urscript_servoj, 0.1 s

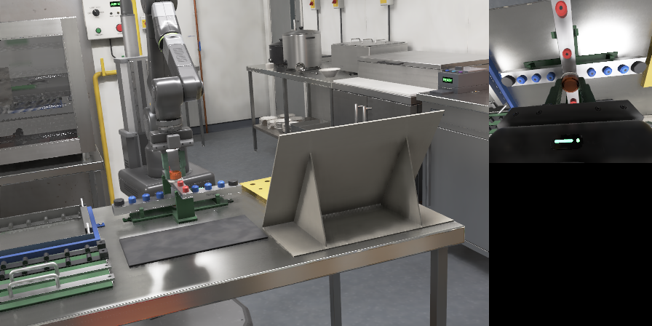R joints 10 27 99 0 54 2, 455 -132 110, 0 0 -100, 21 98 0, 32. Torso joints 470. Base. Camera 1858 -686 524, -85 47 -26, 50 86 -8
servoj([0.1670, 0.4673, 1.7329, 0.0011, 0.9396, 0.0425])
rq_move(181)
set_torso([0.470])
set_base([0.000, 0.000, 0.0000])

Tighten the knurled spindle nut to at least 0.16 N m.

servoj([0.1668, 0.4677, 1.7305, 0.0004, 0.9420, 0.5137])
rq_move(255)
set_base([0.000, 0.000, -0.0002])
